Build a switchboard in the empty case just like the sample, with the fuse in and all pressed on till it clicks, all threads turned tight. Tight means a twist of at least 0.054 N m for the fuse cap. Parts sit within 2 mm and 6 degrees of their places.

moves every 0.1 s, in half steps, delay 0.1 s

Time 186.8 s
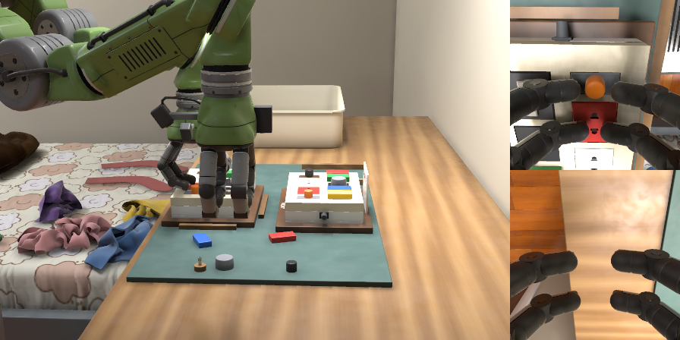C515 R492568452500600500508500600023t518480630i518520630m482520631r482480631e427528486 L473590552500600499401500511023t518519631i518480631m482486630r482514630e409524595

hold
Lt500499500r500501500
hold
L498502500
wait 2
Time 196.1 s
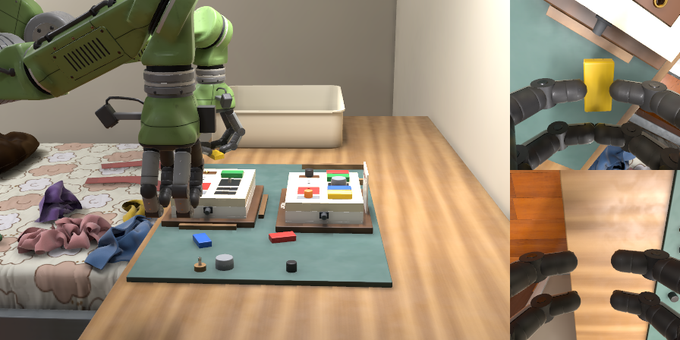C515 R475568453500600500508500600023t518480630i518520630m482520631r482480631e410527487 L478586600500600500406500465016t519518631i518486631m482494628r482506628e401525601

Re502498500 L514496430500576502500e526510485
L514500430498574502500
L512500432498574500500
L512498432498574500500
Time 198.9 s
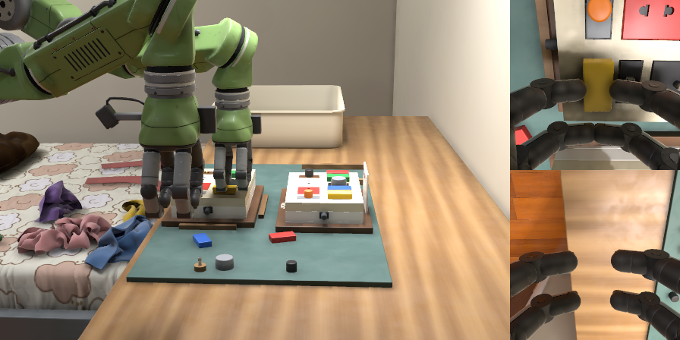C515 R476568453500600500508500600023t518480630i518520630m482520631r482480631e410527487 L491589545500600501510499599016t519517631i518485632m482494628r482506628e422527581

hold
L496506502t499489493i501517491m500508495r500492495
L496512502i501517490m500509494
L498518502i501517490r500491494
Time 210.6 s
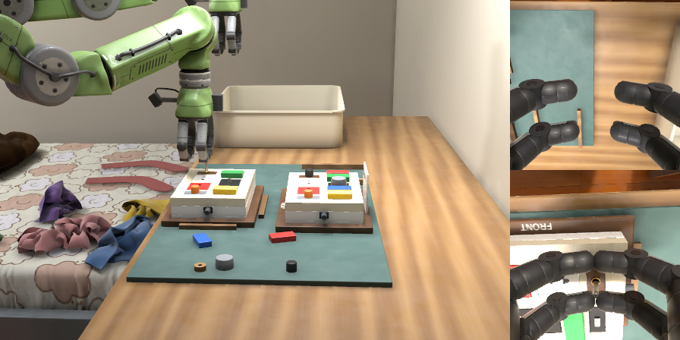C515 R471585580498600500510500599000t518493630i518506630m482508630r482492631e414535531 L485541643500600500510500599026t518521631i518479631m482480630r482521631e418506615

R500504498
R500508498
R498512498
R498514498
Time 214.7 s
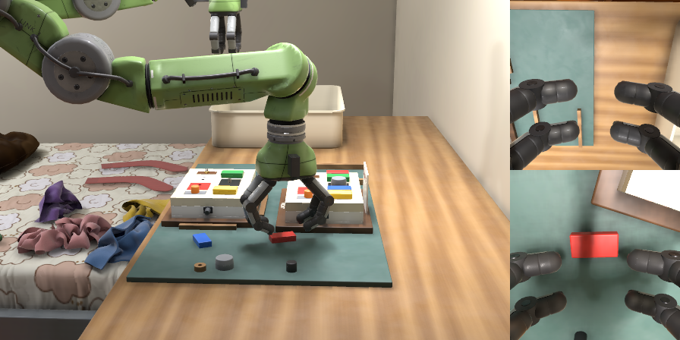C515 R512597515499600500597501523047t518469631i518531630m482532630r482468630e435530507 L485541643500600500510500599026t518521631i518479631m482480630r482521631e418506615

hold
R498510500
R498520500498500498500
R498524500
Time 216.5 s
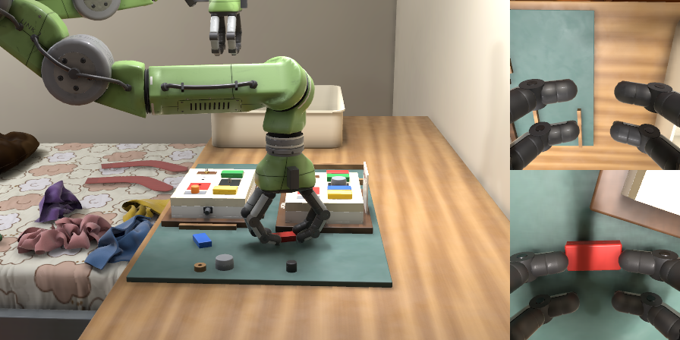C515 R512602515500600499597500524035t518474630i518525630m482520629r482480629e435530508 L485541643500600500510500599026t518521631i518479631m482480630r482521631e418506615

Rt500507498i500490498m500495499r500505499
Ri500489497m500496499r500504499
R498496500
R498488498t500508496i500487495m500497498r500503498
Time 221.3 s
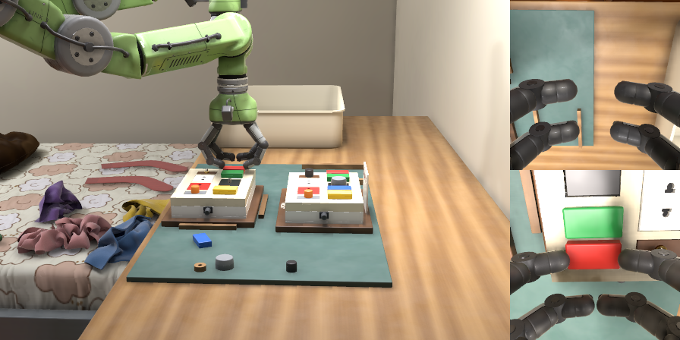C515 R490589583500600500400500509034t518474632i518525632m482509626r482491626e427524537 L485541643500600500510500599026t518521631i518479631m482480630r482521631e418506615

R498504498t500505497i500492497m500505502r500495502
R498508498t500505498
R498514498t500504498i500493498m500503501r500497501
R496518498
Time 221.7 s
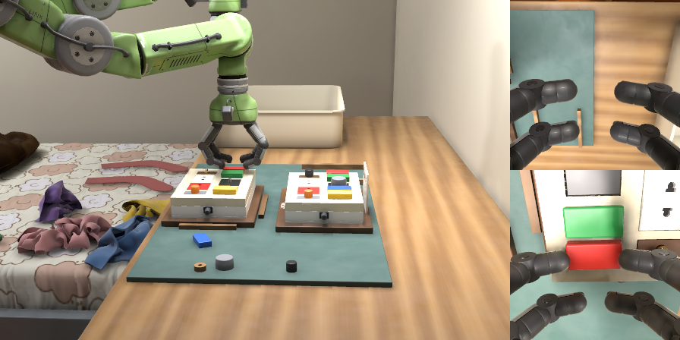C515 R490589583500600500400500509034t518474631i518525631m482515629r482485629e427524537 L484541643500600500510500599026t518521631i518479631m482480630r482521631e418506615

R496520496t500505499i500492498m500501500r500499500
Rt500507499i500489498m500497499r500503499
R498512496t500510497i500485496m500492496r500508496
R498504496t500514495i500479493m500488494r500512494
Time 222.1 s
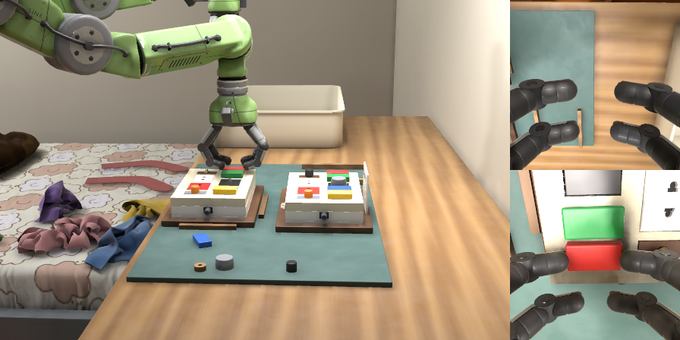C515 R490590583501600500400501509035t518474630i518525630m482517629r482484630e428523537 L484541643500600500510500599026t518521631i518479631m482480630r482521631e418506615

R498498496i500478492m500490495r500510495
R498492496t500513495i500480493m500495498r500505498
R498490498t500511496i500483494m500502502r500498502
R498490498t500509496i500486495m500505503r500495503
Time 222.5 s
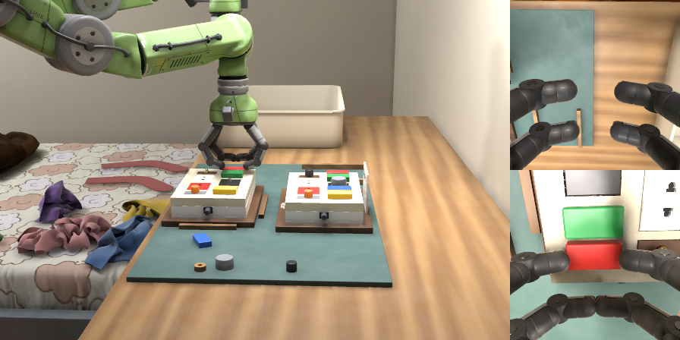C515 R490589583500600499400500509034t518474632i518525632m482507625r482493625e427524537 L485541644500600500510500599026t518521631i518479631m482480630r482521631e418506615

Rt500507496i500488495m500506503r500494503
R498494498i500490495m500506502r500494502
Rt500506497i500491496m500505502r500495502
Rt500503498i500496498m500501500r500499500
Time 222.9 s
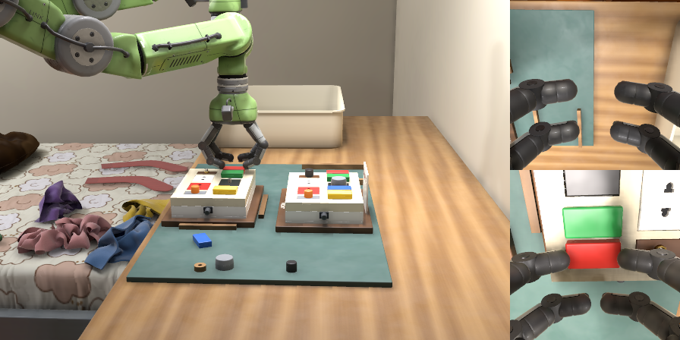C515 R490589583500600500400500509034t518474633i518524632m482512628r482488628e427524537 L485541643500600500510500599026t518521631i518479631m482480630r482521631e418506615

Rt500500501i500499500m500497499r500503499
Rt500499500i500501500m500498499r500502499
Rt500498500i500502500
Rt500497500i500503500m500502500r500498500
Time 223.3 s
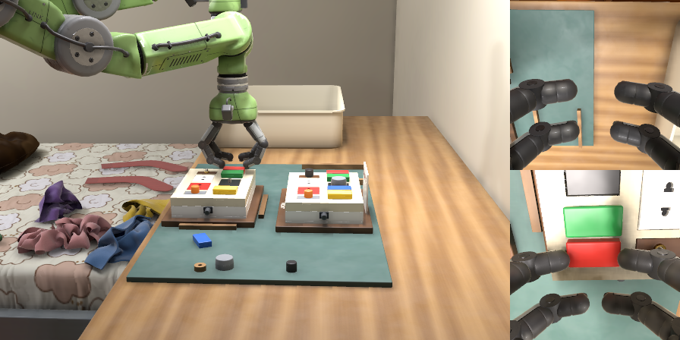C515 R490588583500600500400500509034t518474633i518525633m482512628r482488628e427524537 L485541643500600500510500599026t518521631i518479631m482480630r482521631e418506615

Rt500496499i500507499m500512502r500488502
Rt500494499i500509501m500517502r500483502
Rt500497499i500505500m500515502r500485502
Rt500499499i500501498
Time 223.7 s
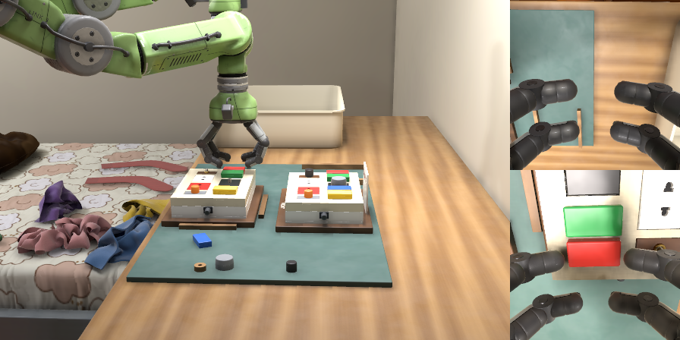C515 R490588583500600500400500509045t518469632i518531632m482521629r482479629e427524537 L485541643500600500510500599026t518521631i518479631m482480630r482521631e418506615

Rt500501499i500498498
hold
R498502498
Rt500501500
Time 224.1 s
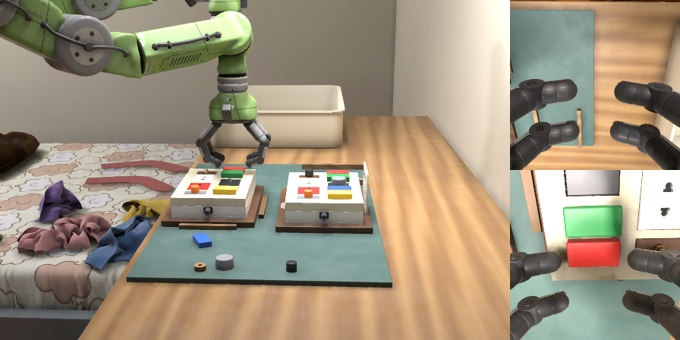C515 R490588583500600500400500509047t518469631i518531631m482530630r482470630e427524537 L485541643500600500510500599026t518521631i518479631m482480630r482521631e418506615

hold
hold
R497486492500504500500t500499500m500502501r500498501
R496474478502510500500
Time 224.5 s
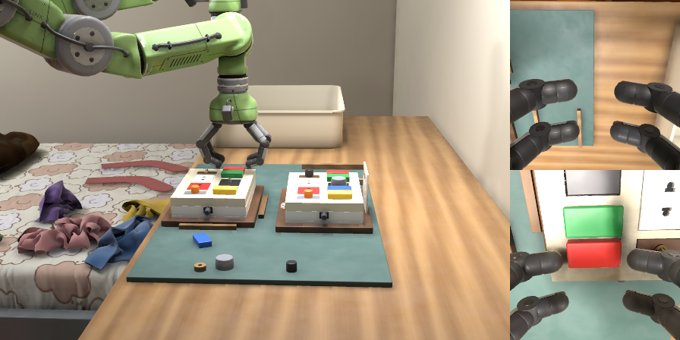C515 R490589583500600500400500509046t518469631i518531631m482530630r482470630e427524537 L485541643500600500510500599026t518521631i518479631m482480630r482521631e418506615

R492478445506526499500m500501500r500499500
R485492407508544499500
R483498387510554497500
R482500381510558497500
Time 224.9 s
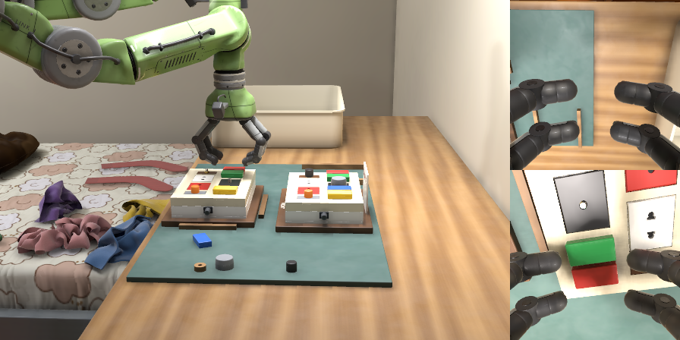C515 R488585573501600503404500527047t518468631i518531631m482531631r482469631e422529529 L485541644500600500510500599026t518521631i518479631m482480630r482521631e418506615

R482500381510560497500
R483502383507560495500
R485502385505560493500
R485502385505558493500
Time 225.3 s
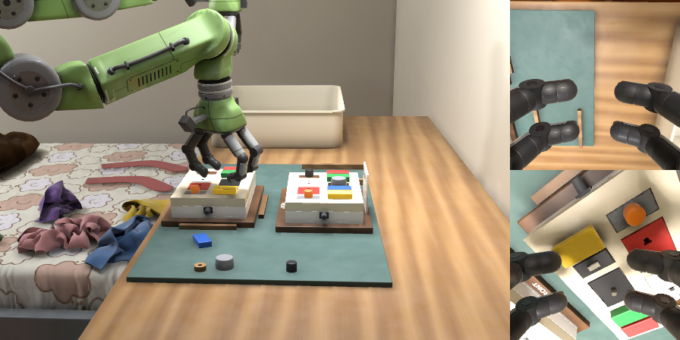C515 R485585549507599509423500564047t518468631i518531631m482531630r482469630e410538514 L485541643500600500510500599026t518521631i518479631m482480630r482521631e418506615

R485500383505558491500
R483506389505556491500
R487528417503542494500
R492548449500526498500
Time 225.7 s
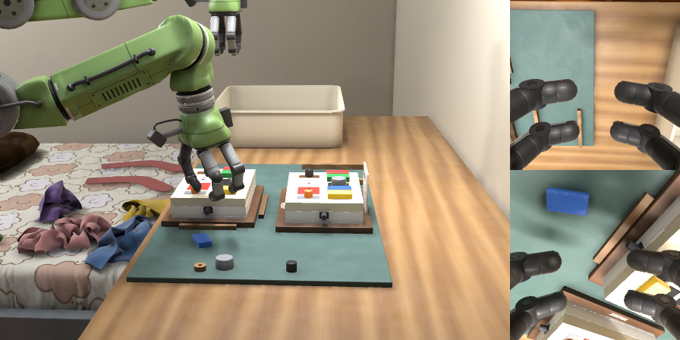C515 R483585525517598509455500589047t518468631i518531631m482531630r482469630e399543506 L485541643500600500510500599026t518521631i518479631m482480630r482521631e418506615

R495552476498512498500
R497544492
R498526498
R498508500500500500500
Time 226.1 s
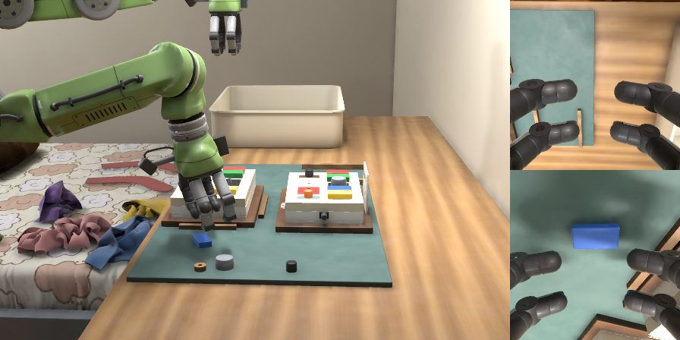C515 R482595518519598507466500594047t518468631i518531631m482531630r482469630e394546504 L485541643500600500510500599026t518521631i518479631m482480630r482521631e418506615

hold
hold
R500508498500502498500
R500520500
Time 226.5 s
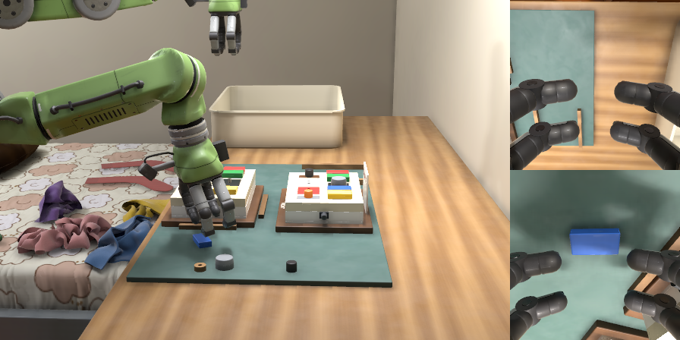C515 R482596519519598507466500594047t518468631i518531631m482531630r482469630e394546504 L485541643500600500510500599026t518521631i518479631m482480630r482521631e418506615

R498524500
R498520500
hold
hold
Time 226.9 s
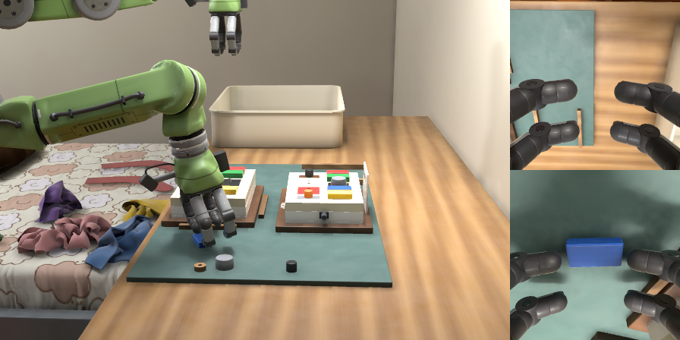C515 R482601519520598507467500594047t518468631i518531631m482531630r482469630e394546504 L485541643500600500510500599026t518521631i518479631m482480630r482521631e418506615

hold
Rt500505500i500494500m500495500r500505500
Rt500510500i500489500m500489500r500511500
Rt500506500i500495500
Rt500499500i500498500m500495500r500505500
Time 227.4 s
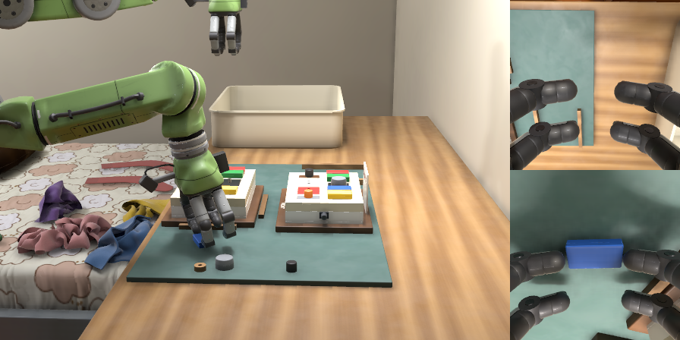C515 R482601519520598507467500594038t518473631i518527631m482527631r482473631e393546504 L485541643500600500510500599026t518521631i518479631m482480630r482521631e418506615

R498502498t500499499i500496498m500499499r500501499
Rt500502498i500492497m500497498r500503498
Ri500493497
Rt500505499i500493498m500496499r500504499
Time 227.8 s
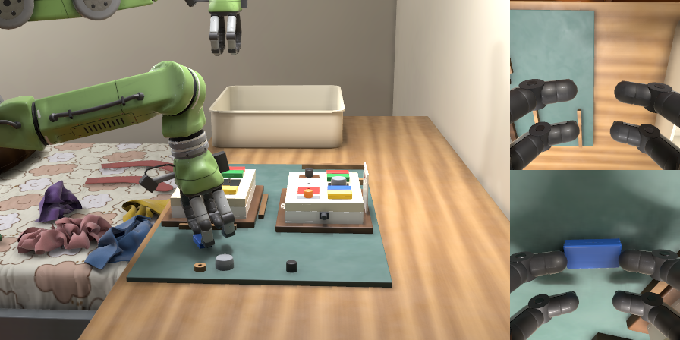C515 R482601519520598507467500594036t518473630i518525631m482521630r482479630e393546504 L485541643500600500510500599026t518521631i518479631m482480630r482521631e418506615

hold
Rt500506498i500493498m500497499r500503499
R498498500t500506498i500492498
R498496500t500507498i500491497m500497499r500503499
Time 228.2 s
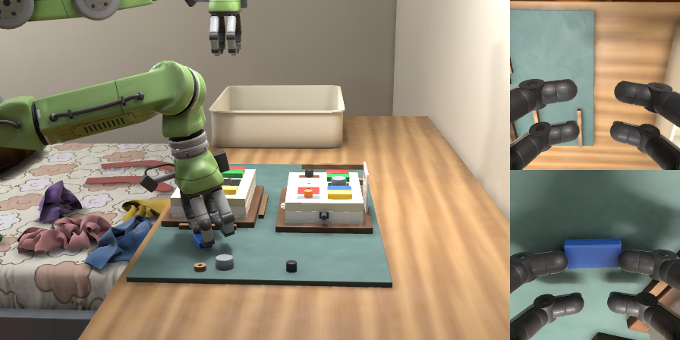C515 R482601519520598507467500594035t518473631i518525630m482517628r482483628e393546504 L485541643500600500510500599026t518521631i518479631m482480630r482521631e418506615

R500488500t500507497i500490496r500503499
R500480498t500510497i500486496m500495499r500505499
R498460498
R498434500t500511496i500484494m500495498r500504498
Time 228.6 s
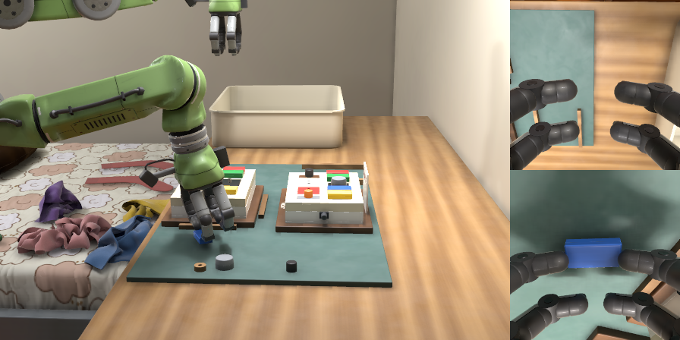C515 R482598519520598507467500594035t518474631i518525632m482513627r482487627e394546504 L485541643500600500510500599026t518521631i518479631m482480630r482521631e418506615

R502420516500486500500m500497499r500503499
R505428542500464502500t500508496i500487494m500501501r500499501
R509450561500446502500t500506497i500489495m500504502r500496502
R510474571500436500500t500505497i500491496m500506502r500495502
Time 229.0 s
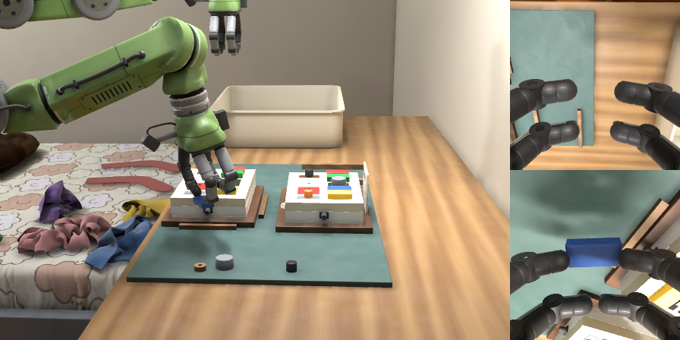C515 R483584524519598510452500588034t518474632i518525632m482511627r482489627e397544505 L484541643500600500510500599026t518521631i518479631m482480630r482521631e418506615

R511492575500434500500m500505502r500495502
R511498577502434500500t500504498i500493497m500504502r500496502
R511498577502432500500m500503501
R509498576500432500500t500503499i500494498m500502501r500498501
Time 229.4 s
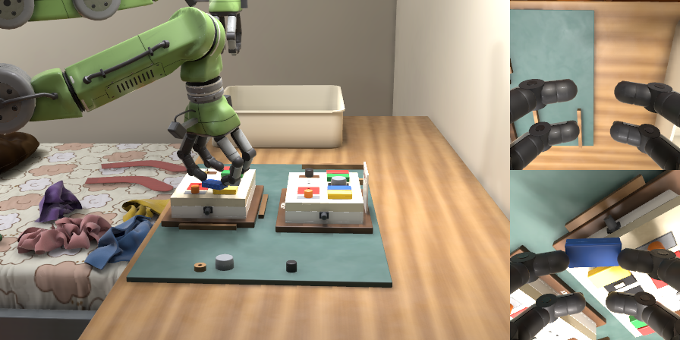C515 R486582541512598517417500555034t518474631i518525632m482516629r482484629e405541509 L485541643500600500510500599026t518521631i518479631m482480630r482521631e418506615

R508498572500436500500
R509500565502444500500t500505498i500492496m500499499r500501499
R505508548502458500500t500508497i500489495m500496498r500504498
R501518524502478500500t500509496i500488494m500494497r500505497
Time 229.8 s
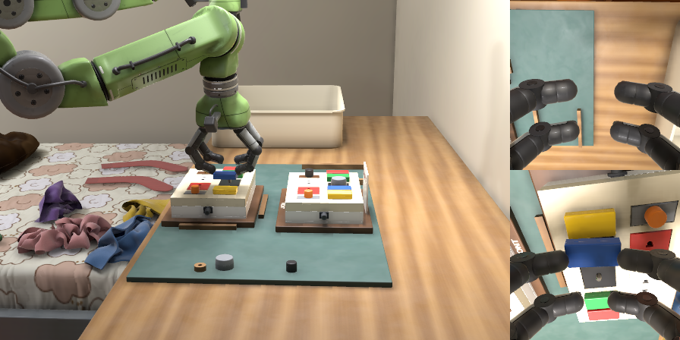C515 R487582556503598520401500515034t518474632i518524632m482517629r482483629e414536515 L485541643500600500510500599026t518521631i518479631m482480630r482521631e418506615

R498518504i500486494m500494498r500505498
R498508498t500507497i500489495m500499500r500501500
R498502496500500498500t500505498i500493497m500504502r500496502
hold
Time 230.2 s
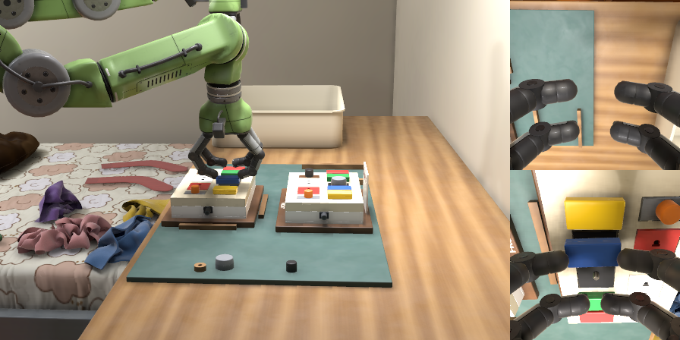C515 R488585558502598521400500509034t518474632i518524632m482512627r482487627e416536516 L485541643500600500510500599026t518521631i518479631m482480630r482521631e418506615

hold
R498500498m500502501
R498502496500502500500
R495504494
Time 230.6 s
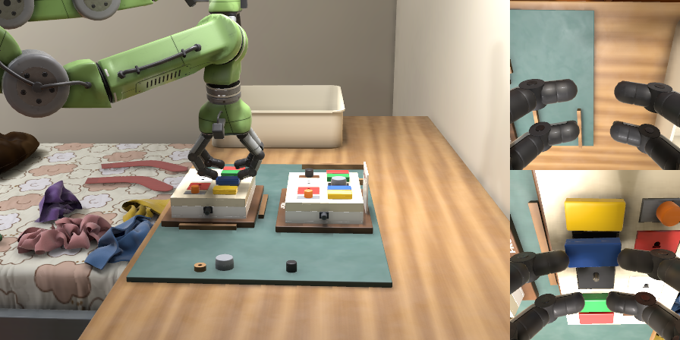C515 R488586557502598520400500508034t518474632i518524632m482516629r482483629e415536516 L485541643500600500510500599026t518521631i518479631m482480630r482521631e418506615

R495504494
R496506498
R498506502
R498506502
